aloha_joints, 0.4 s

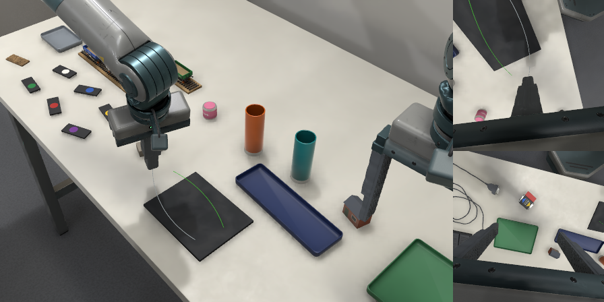R joints 121 57 -107 97 108 -98 39, 579 -395 245, 0 0 -100, 0 100 0, 128. L joints 108 18 -114 111 -86 82 -22, 547 95 66, 10 26 -96, -93 37 0, 0. Torso joints 609. Camera 166 -479 737, 52 50 -69, 69 -72 -1
[1.882, 0.312, -1.984, 1.938, -1.507, 1.435, -0.386, 0.00, 2.119, 0.991, -1.863, 1.701, 1.883, -1.702, 0.686, 1.00, 0.609]

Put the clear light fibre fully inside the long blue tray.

[1.823, 0.322, -2.043, 1.983, -1.631, 1.369, -0.435, 0.00, 2.120, 0.991, -1.863, 1.700, 1.883, -1.703, 0.685, 1.00, 0.608]
